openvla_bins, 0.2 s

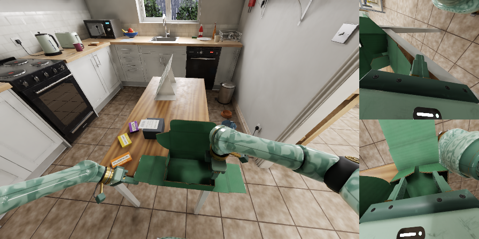R 145 213 527, 1 73 68, -10 68 -73, 67. L -209 298 572, 71 47 53, -71 47 53, 0. Base. Camera 596, 0 -73 -68

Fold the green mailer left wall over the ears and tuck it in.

128 128 128 128 128 128 157 129 115 119 128 131 125 0 128 128 128
